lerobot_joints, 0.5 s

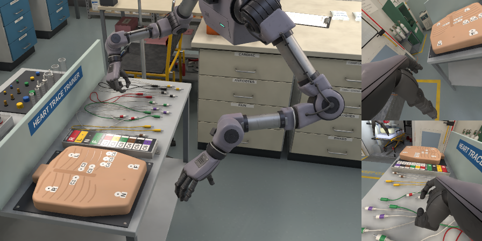R joints -6 42 93 82 -78 -35, 340 -373 102, -39 28 -88, 73 68 -11, 12, tips 15 27 109, 23 65 110, 5 43 74, -11 40 66, -27 37 59. L joints -34 37 124 15 -50 26, 329 383 141, 0 0 -100, -100 0 0, 96, tips 15 12 123, 26 -105 124, 5 -106 125, -16 -106 122, -40 -102 103. Torso joints 616. Base. Camera 736 1254 1044, -32 -77 -56, -92 39 -1
{"right_j1.pos": -6.4, "right_j2.pos": 41.9, "right_j3.pos": 93.3, "right_j4.pos": 81.6, "right_j5.pos": -78.3, "right_j6.pos": -35.3, "right_grip.pos": 12, "right_thumb_x.pos": 15.2, "right_thumb_y.pos": 27.4, "right_thumb_z.pos": 108.8, "right_index_x.pos": 22.5, "right_index_y.pos": 65.3, "right_index_z.pos": 109.8, "right_middle_x.pos": 5.0, "right_middle_y.pos": 43.3, "right_middle_z.pos": 74.4, "right_ring_x.pos": -11.3, "right_ring_y.pos": 40.0, "right_ring_z.pos": 65.7, "right_little_x.pos": -26.9, "right_little_y.pos": 37.1, "right_little_z.pos": 59.0, "left_j1.pos": -34.4, "left_j2.pos": 37.4, "left_j3.pos": 124.1, "left_j4.pos": 14.7, "left_j5.pos": -50.0, "left_j6.pos": 26.4, "left_grip.pos": 100, "left_thumb_x.pos": 15.0, "left_thumb_y.pos": 12.0, "left_thumb_z.pos": 123.1, "left_index_x.pos": 25.9, "left_index_y.pos": -105.4, "left_index_z.pos": 124.4, "left_middle_x.pos": 5.0, "left_middle_y.pos": -106.2, "left_middle_z.pos": 125.3, "left_ring_x.pos": -16.1, "left_ring_y.pos": -106.3, "left_ring_z.pos": 121.7, "left_little_x.pos": -39.7, "left_little_y.pos": -102.0, "left_little_z.pos": 103.2, "t1.pos": 616.0, "forward.pos": 0.0, "left.pos": 0.0, "turn_left.pos": 0.0}

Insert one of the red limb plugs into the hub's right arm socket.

{"right_j1.pos": -1.1, "right_j2.pos": 44.0, "right_j3.pos": 71.9, "right_j4.pos": 85.3, "right_j5.pos": -86.7, "right_j6.pos": -61.1, "right_grip.pos": 12, "right_thumb_x.pos": 15.1, "right_thumb_y.pos": 27.3, "right_thumb_z.pos": 108.8, "right_index_x.pos": 22.2, "right_index_y.pos": 65.5, "right_index_z.pos": 109.9, "right_middle_x.pos": 5.0, "right_middle_y.pos": 43.7, "right_middle_z.pos": 74.5, "right_ring_x.pos": -11.3, "right_ring_y.pos": 40.0, "right_ring_z.pos": 66.0, "right_little_x.pos": -27.0, "right_little_y.pos": 37.9, "right_little_z.pos": 58.5, "left_j1.pos": -34.4, "left_j2.pos": 37.4, "left_j3.pos": 124.1, "left_j4.pos": 14.6, "left_j5.pos": -50.0, "left_j6.pos": 26.4, "left_grip.pos": 100, "left_thumb_x.pos": 15.0, "left_thumb_y.pos": 11.9, "left_thumb_z.pos": 123.1, "left_index_x.pos": 25.9, "left_index_y.pos": -105.4, "left_index_z.pos": 124.4, "left_middle_x.pos": 5.0, "left_middle_y.pos": -106.2, "left_middle_z.pos": 125.3, "left_ring_x.pos": -16.1, "left_ring_y.pos": -106.3, "left_ring_z.pos": 121.7, "left_little_x.pos": -39.7, "left_little_y.pos": -102.0, "left_little_z.pos": 103.2, "t1.pos": 616.0, "forward.pos": -0.1, "left.pos": -0.1, "turn_left.pos": 0.0}
